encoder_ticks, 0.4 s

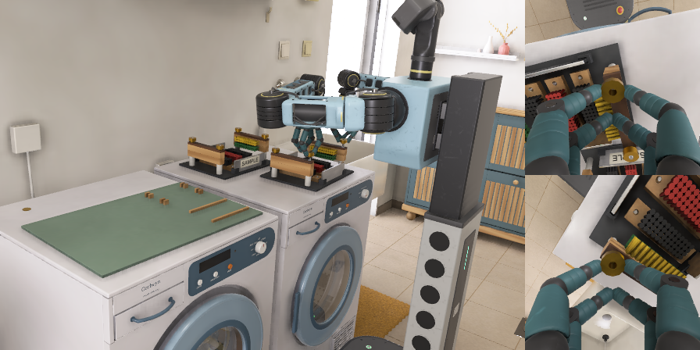R joints 78 66 -74 122 -91 97 -164, 404 -248 978, 0 0 -100, 78 63 -1, 20, tips 18 -17 131, 19 19 131, -19 6 127, -19 -6 127. L joints 84 23 -81 107 -93 98 162, 397 21 978, 0 0 -100, 19 98 0, 20, tips 18 18 130, 19 -18 130, -19 -6 126, -19 6 126. Torso joints 696. Base. Camera -478 1460 1420, 56 -77 -30, -80 -60 6
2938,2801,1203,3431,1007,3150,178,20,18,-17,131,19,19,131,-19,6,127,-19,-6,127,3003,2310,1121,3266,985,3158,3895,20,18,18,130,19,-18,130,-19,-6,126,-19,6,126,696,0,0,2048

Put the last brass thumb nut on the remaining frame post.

2935,2800,1201,3430,1003,3147,177,6,18,-4,126,18,-5,120,-19,-2,123,-19,3,123,3001,2310,1118,3267,982,3155,3895,5,18,5,125,19,4,121,-19,2,123,-19,-2,123,697,0,0,2048
